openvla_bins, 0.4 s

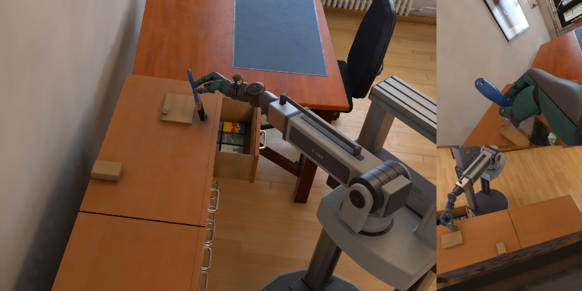R -80 -214 1951, -96 26 4, -16 -71 68, 17, tips 15 27 125, 20 58 122, 4 59 122, -8 29 71, -17 31 62. Camera 1360, 9 -71 -70

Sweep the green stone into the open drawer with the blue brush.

158 131 130 128 132 125 6 128 128 128 128 128 128 128 128 128 128 128 128 128 128 128
